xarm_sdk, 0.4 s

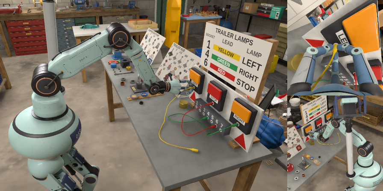R 691 276 960, 92 34 -21, 40 -78 48, 12, tips 0 -14 146, 12 7 146, -12 8 147. Base. Camera 430 -835 1545, -2 87 -50, 100 2 1
arm.set_servo_cartesian([690.6, 276.1, 959.8, 113.2, -58.3, 90.4])
arm.set_gripper_position(73)
arm.move_thumb(0.0, -14.1, 146.2)
arm.move_index(11.7, 7.1, 146.1)
arm.move_middle(-12.4, 7.6, 146.7)
base.move(0.0, 0.0, 0.0)

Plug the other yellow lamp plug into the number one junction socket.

arm.set_servo_cartesian([664.2, 266.1, 975.1, 113.2, -58.3, 90.4])
arm.set_gripper_position(178)
arm.move_thumb(0.0, -22.4, 146.2)
arm.move_index(20.3, 11.9, 146.3)
arm.move_middle(-20.4, 12.1, 146.7)
